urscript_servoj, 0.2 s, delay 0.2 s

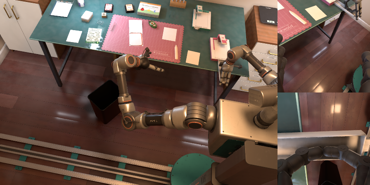R joints 68 2 -68 47 -120 89 35, 647 0 774, 0 0 -100, -99 -10 0, 0, tips 0 -10 129, 23 92 138, 0 7 131, -23 89 140. L joints -2 50 39 95 -80 93 -138, 466 496 999, 54 -65 -53, -72 -69 11, 126, tips 0 76 145, 23 -74 147, 0 -74 147, -23 -74 147. Torso joints 637. Base. Camera -464 487 2140, 52 5 -85, 18 -98 5
servoj([1.1913, 0.0347, -1.1908, 0.8155, -2.0905, 1.5557, 0.6061]) # right
rq_move(255) # right
set_thumb([0.000, -0.010, 0.129]) # right
set_index([0.023, 0.092, 0.138]) # right
set_middle([0.000, 0.007, 0.131]) # right
set_ring([-0.023, 0.089, 0.140]) # right
servoj([-0.0398, 0.8706, 0.6804, 1.6649, -1.3936, 1.6264, -2.4098]) # left
rq_move(0) # left
set_thumb([0.000, 0.076, 0.145]) # left
set_index([0.023, -0.074, 0.147]) # left
set_middle([0.000, -0.074, 0.147]) # left
set_ring([-0.023, -0.074, 0.147]) # left
set_torso([0.637])
set_base([0.000, 0.000, 0.0000])

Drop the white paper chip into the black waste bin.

servoj([1.2100, 0.0364, -1.1869, 0.8339, -2.0804, 1.5813, 0.6193]) # right
set_thumb([0.000, -0.008, 0.127]) # right
set_middle([0.000, 0.002, 0.128]) # right
set_ring([-0.023, 0.085, 0.142]) # right
